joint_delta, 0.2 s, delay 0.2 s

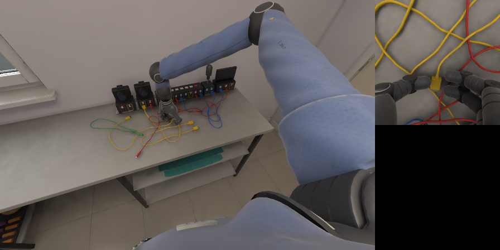R joints 99 26 -119 102 -67 -5 125, 766 -133 18, 10 -9 -99, 77 64 2, 23, tips 0 -23 159, 15 22 160, -15 22 160. Torso joints 755. Base. Head -19 49. Camera 132 -30 707, 62 -21 -76, -32 -95 0

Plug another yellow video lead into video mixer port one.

R486505506491501498541499t500500500i500500500m500500500
